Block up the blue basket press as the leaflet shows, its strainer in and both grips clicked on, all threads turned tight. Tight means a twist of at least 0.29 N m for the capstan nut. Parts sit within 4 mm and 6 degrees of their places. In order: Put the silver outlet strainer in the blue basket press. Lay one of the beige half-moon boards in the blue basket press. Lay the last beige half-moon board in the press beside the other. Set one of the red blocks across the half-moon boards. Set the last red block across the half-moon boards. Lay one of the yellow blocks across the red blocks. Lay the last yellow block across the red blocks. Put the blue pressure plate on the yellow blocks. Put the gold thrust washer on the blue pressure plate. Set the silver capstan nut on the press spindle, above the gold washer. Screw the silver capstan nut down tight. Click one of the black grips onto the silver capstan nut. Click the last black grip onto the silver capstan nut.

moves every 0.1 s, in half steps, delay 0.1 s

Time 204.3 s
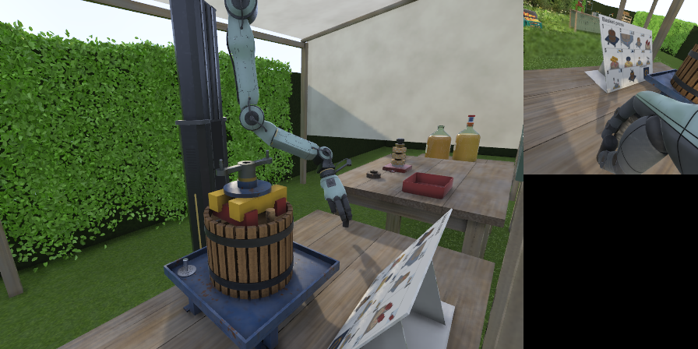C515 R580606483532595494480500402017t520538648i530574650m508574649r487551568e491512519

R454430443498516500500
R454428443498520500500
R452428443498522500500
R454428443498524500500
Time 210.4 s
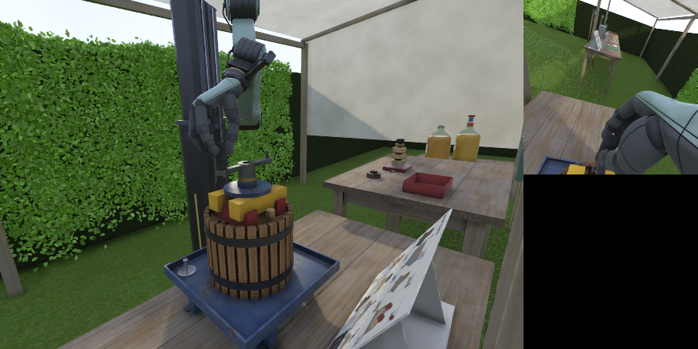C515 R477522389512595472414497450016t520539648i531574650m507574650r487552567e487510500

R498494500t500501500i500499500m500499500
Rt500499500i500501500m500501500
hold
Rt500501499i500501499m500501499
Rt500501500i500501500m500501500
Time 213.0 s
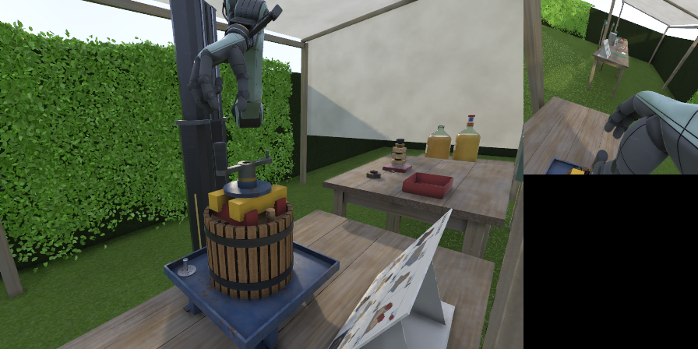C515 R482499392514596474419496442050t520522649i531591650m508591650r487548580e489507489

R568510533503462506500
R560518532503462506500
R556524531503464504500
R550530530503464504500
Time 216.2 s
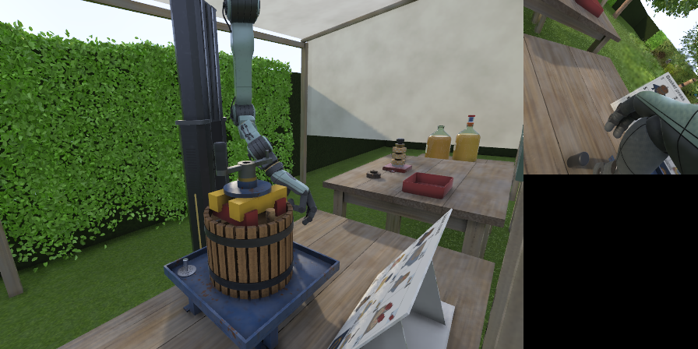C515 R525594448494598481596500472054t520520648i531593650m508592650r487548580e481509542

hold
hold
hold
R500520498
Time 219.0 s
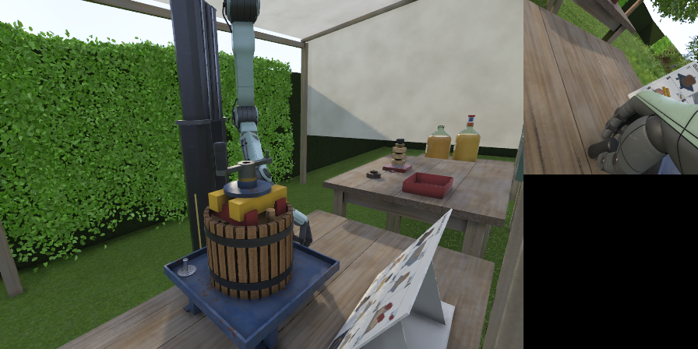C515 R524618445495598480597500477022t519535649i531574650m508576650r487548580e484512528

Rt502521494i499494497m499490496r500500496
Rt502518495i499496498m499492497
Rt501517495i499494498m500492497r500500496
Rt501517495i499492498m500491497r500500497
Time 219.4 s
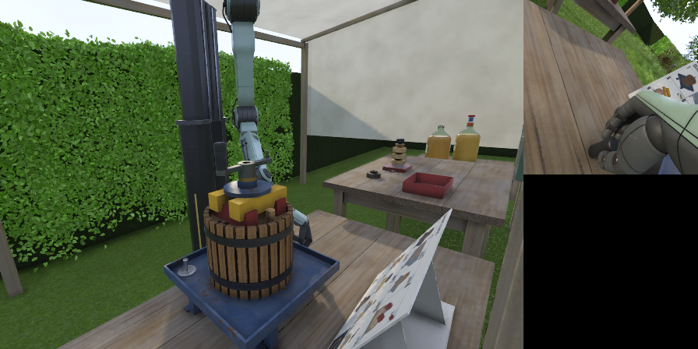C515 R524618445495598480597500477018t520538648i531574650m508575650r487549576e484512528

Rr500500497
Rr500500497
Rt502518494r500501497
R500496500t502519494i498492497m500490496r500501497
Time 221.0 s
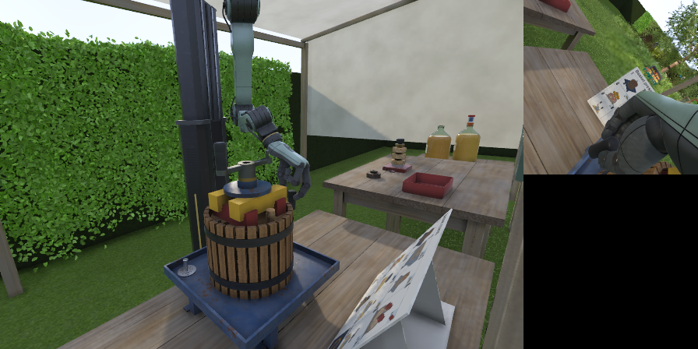C515 R522565440490598483589501454017t520538648i531574649m508574649r487552568e480509543

R490400477500516500500
R488400478500516502500
R488402476500514502500
R485404472498514500500
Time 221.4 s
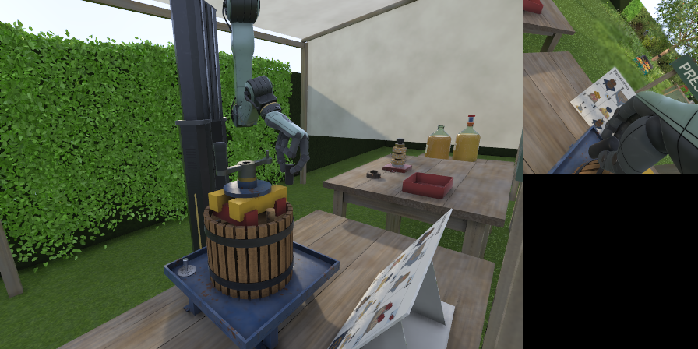C515 R520543435487598484582501443017t520538648i531574649m508574649r487552568e481510539

R483404468498514500500
R480406467500512500500
R473410462500512500500
R466416457500512500500
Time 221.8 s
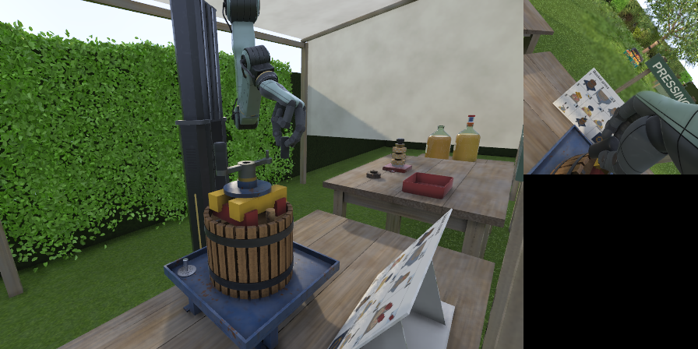C515 R515522428486598484576500435017t520538648i531574649m508574649r487552568e484512526

R457432450500510500500
R451454447500508502500
R459488458
R471514472500502500500
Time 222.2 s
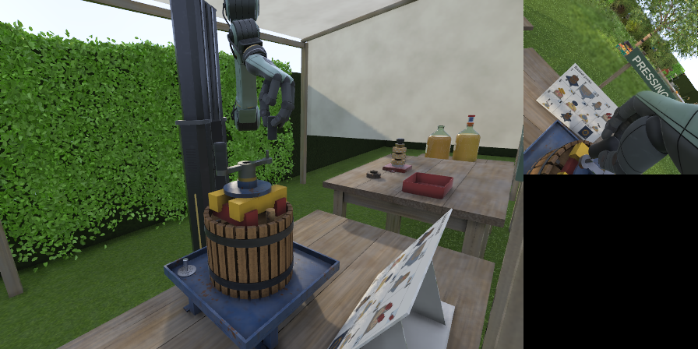C515 R507510419485598485572500430017t520538648i531574649m508574649r487552568e486511508

R486516488
hold
hold
hold
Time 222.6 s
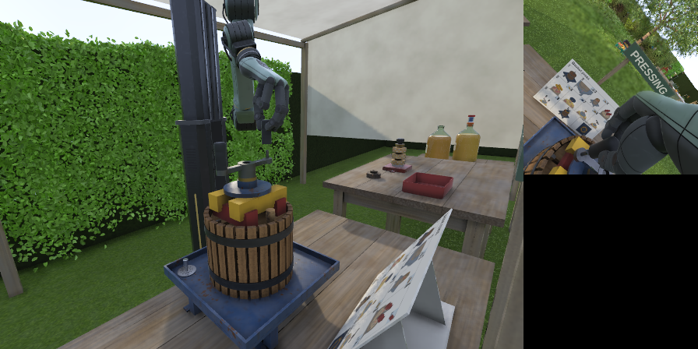C515 R503512416485598485571500430017t520538648i531574649m508574649r487552568e486511506

R500510500498500498500
R498520502497500496500
R499522504
R500516502
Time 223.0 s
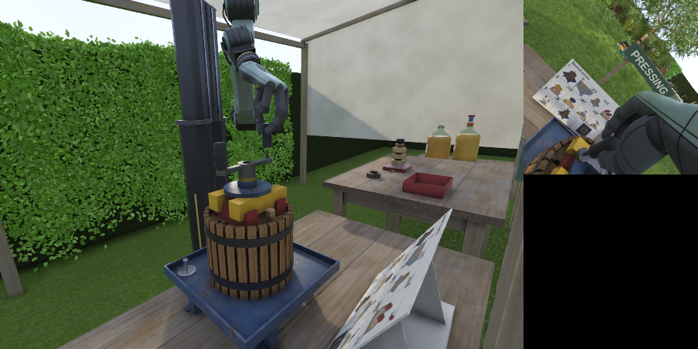C515 R503514415487598484571498430017t520538648i531574649m508574649r487552568e485511509

R500514500
R500514498
hold
R500502500
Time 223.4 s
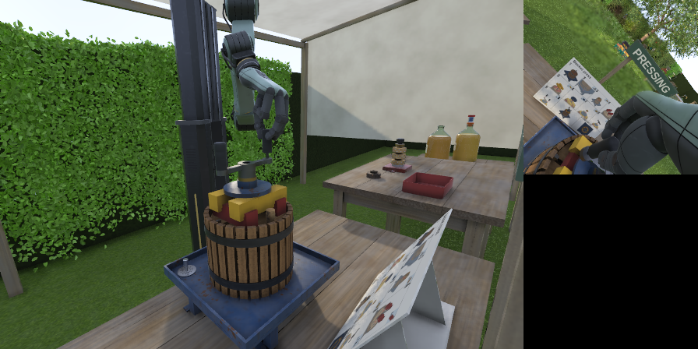C515 R503518416487598484571498430017t520538648i531574649m508574649r487552568e485512512

hold
hold
R500512500t503534486i497484494m499483492
R500522500t504538484i497482493m499481491
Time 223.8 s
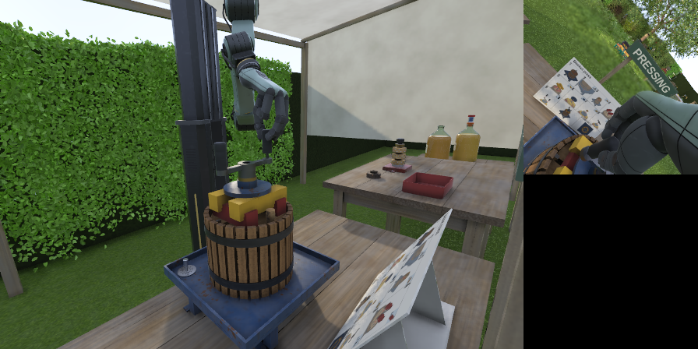C515 R503518416487598484571498430017t520538648i531573649m508574649r487552568e485512512

R500526500i497481493
R500526500m499480491
R500528498t504538483
R500538498t505539482i497482493m500481491
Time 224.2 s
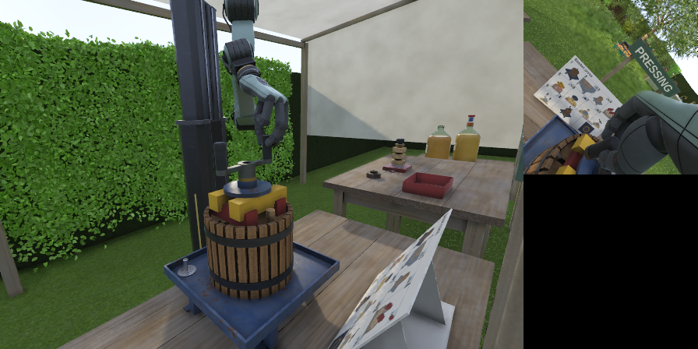C515 R503522416487598483571497430016t519539648i530573649m507574649r487552568e486512515

R499538496502500500500
hold
hold
R499524496
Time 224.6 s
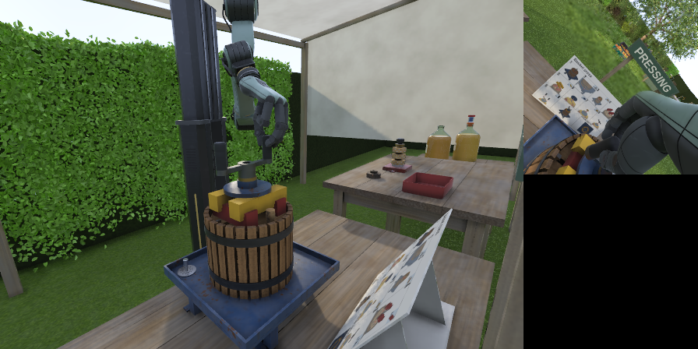C515 R503522416488598482571496430015t518539647i530573649m508574649r487552568e486512516

R500512498
R500502498
R500494498
R500494498
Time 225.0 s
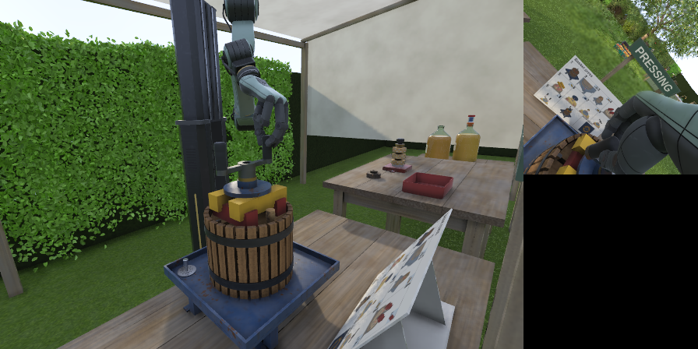C515 R503522416487598484571497430016t519539648i530573649m508574649r487552568e485512515

R500494500
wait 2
Rt502520493i499491497m499490496
Rt500501500i500499500m500499500
R500494498t500499500i500501500m500501500
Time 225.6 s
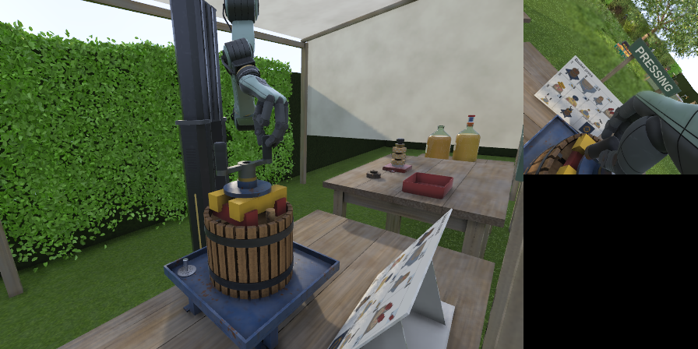C515 R503522416487598484571498430017t519538648i531573649m508574650r487552568e486512515

hold
Rt500501499i499501499m500501499
Rt500501500i499501500m500501500
Rt500497500i500505500m500505500r500500501
Rt500492500i500510500m500508500r500498505
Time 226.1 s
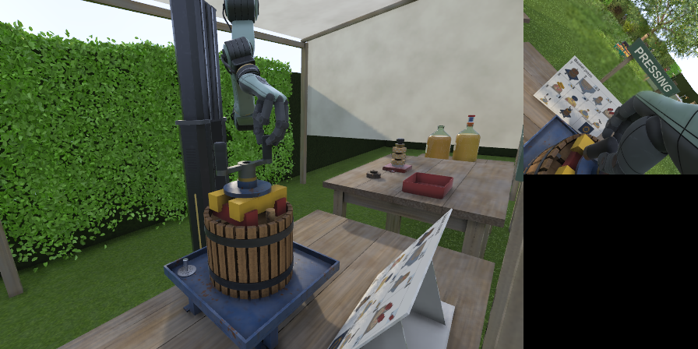C515 R503521416487598484571498430022t519535648i530576649m508576650r487552568e486512515

Rt500488500i500512500m500509500r500497508
Rt500492500i500507500r500497508
Rt500497500i500502500m500503500r500499506
Rr500500504
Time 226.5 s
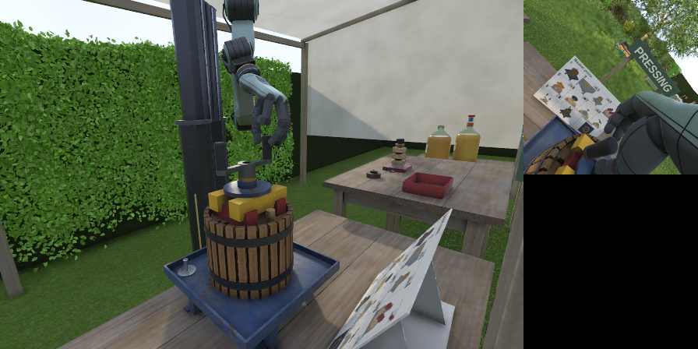C515 R503521416487598484571498430043t519525648i531588649m508586650r487548576e485512514

R500490502
R500470502
R500452500
R500440500
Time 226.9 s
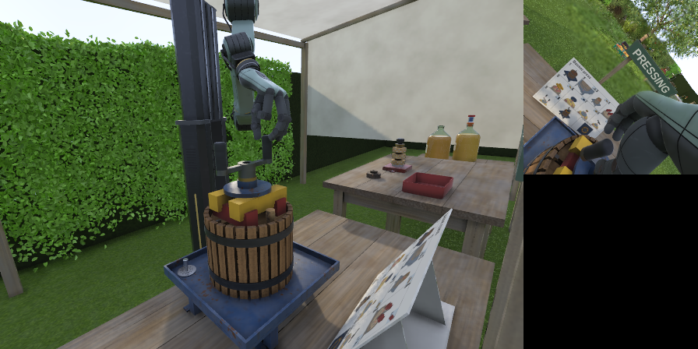C515 R503516416487598484571497430043t519525648i531587649m508586650r487549579e485512513

R500436500t500496500i500504500m500505500
R500438500t500494500i500505500m500506500
R500448500t500496500i500503500m500504500
R500462500t500495500i500504500m500505500
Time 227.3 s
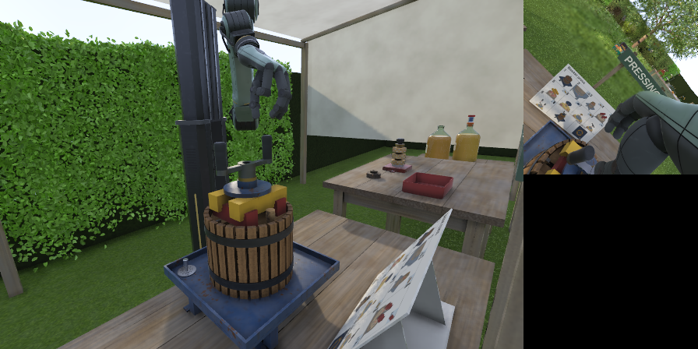C515 R503503416487598483571497430051t519521648i531591649m508591650r487549579e485510502

R500476500t500493500i500507500m500507500
Rt500492500i500509500m500508500
hold
Rm500503500
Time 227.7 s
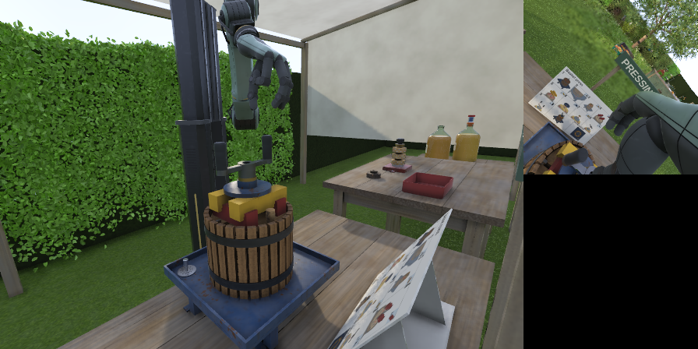C515 R503499416487598484571498430066t519514648i531599649m508599650r487549579e485509496

R500500500
hold
hold
hold
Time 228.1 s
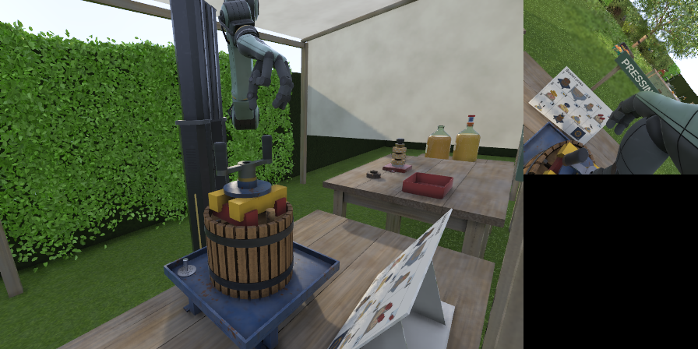C515 R503499416487598484571498430069t519512648i531600649m508601650r487549579e485509496

hold
hold
hold
hold
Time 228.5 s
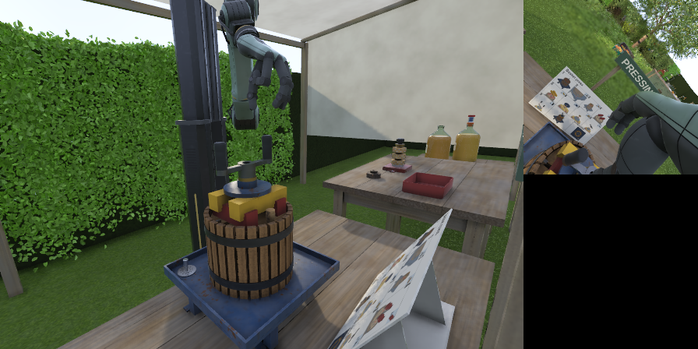C515 R503499416487598484571498430069t519512648i531600649m508601650r487549579e485509496

done
